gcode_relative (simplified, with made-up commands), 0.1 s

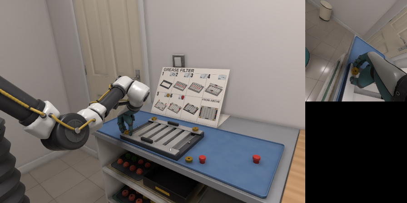R 524 -266 899, 0 0 -100, 48 88 0, 35, tips 15 22 124, 24 72 126, 7 72 126, -10 40 65, -22 40 56. Base. Camera -164 -690 1284, 88 37 -30, 36 -93 -7

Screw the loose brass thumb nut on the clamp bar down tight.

G91 G1 X-7.0 Y3.3 Z-0.3
M100 (ring) 0.1 -0.1 1.2
M100 (little) 0.7 -0.3 1.2
